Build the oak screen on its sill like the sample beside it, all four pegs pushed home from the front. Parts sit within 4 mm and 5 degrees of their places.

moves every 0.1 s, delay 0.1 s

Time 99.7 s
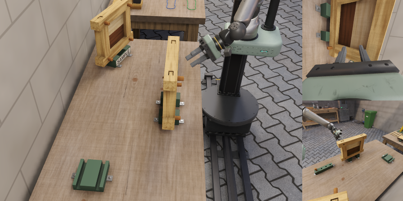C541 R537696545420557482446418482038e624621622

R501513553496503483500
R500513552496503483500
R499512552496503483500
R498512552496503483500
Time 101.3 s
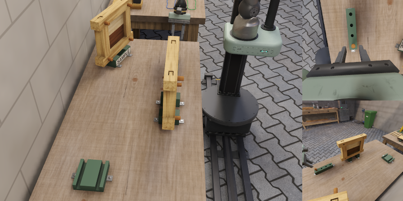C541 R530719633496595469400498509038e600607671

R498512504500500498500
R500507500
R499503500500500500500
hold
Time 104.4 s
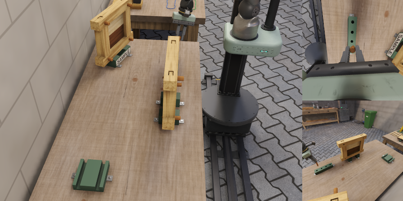C541 R533711618480597484403478492017e610604666

R507489473510491513500
R507490473510491513500
R506490473510491513500
R506489473511491513500
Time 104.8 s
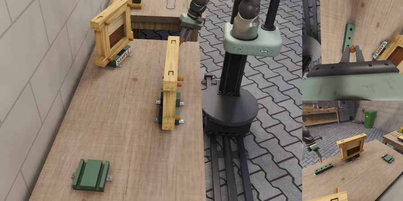C541 R536707606462592494411462474017e615604661

R506488473511491514500
R506489472510491514500
R506488472510491513500
R507488472510492513500
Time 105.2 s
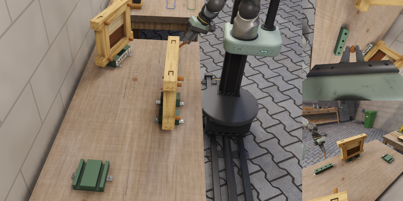C541 R539702594444583502426450455017e617606654

R507488472510492513500
R507488472510491513500
R507488472510491514500
R507488472510491514500
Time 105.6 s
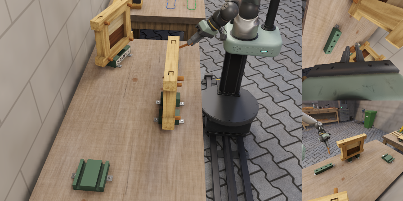C541 R542696581428569505443445439017e618608646

R507488471510491513500
R507487471510491513500
R508487471510491513500
R508488471510491513500
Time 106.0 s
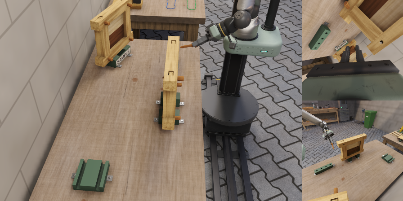C541 R545691570416555504461446425017e620611640

R507488471510491513500e501510482
R505488472510491513500
R501490477508493511500
R498492482506494508500
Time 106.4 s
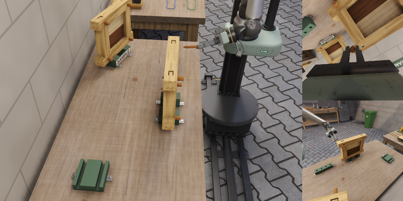C541 R548686557407537499482453414017e621615631

R493495490504496505500
R491497495502498503500
R494499498
R498500500
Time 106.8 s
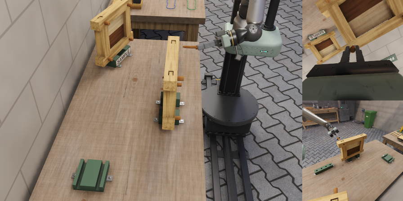C541 R545683552404529495492458410017e621617628

hold
hold
R495500500
R490500501
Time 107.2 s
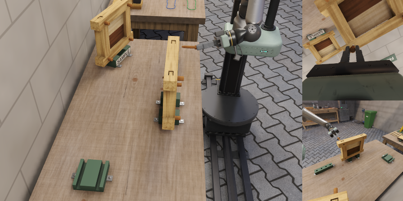C541 R545683552404529495492458410017e621617628

R488500501
R488500501
R484500502
R479499502
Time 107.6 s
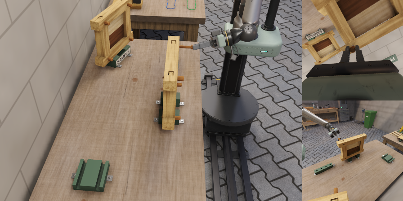C541 R540683552404529495492458410017e618618628

R479500502
R481500502
R484500501
R486500501
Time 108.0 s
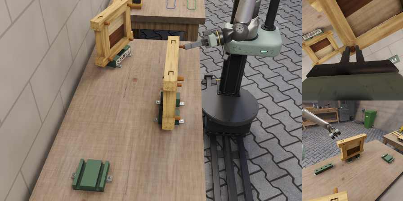C541 R531683553404529495492458410017e615619627

R488500501
R490500502
R494500501
hold
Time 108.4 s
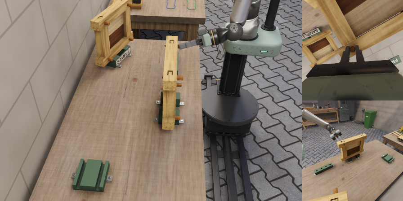C541 R527683553404529495492458410017e614619627

hold
hold
R501501500
R504501500
R505501500
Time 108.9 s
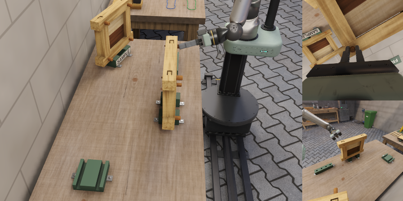C541 R527683553404529495492458410017e614619627

R503500500500500500517
hold
hold
hold
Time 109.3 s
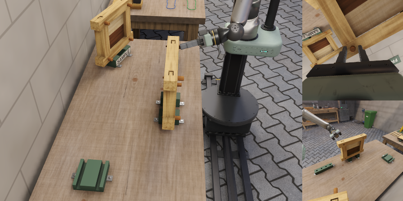C541 R528683553404528495492458410034e615619627

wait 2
R508500499
R516500498500500500536
R525498498
R530497498
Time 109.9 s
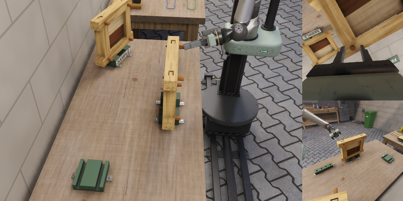C541 R533683553404528495492458410060e616618627

R530495497
R525494497
R517495498
R511497499
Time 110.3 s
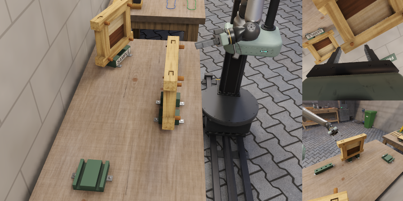C541 R546680552404528495492458410070e622616629

hold
R501499500
hold
hold
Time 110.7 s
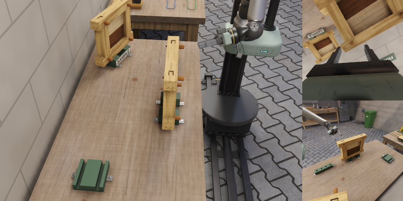C541 R547680551404528495492458410070e622616629

hold
hold
hold
hold
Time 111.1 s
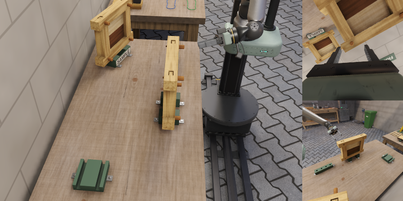C541 R547680551404528495492458410070e622616629

hold
hold
hold
hold
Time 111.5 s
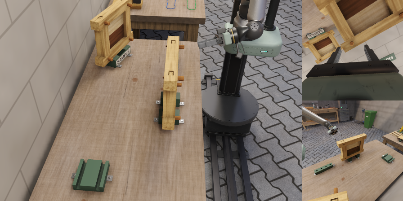C541 R547680551404528495492458410070e622616629

done
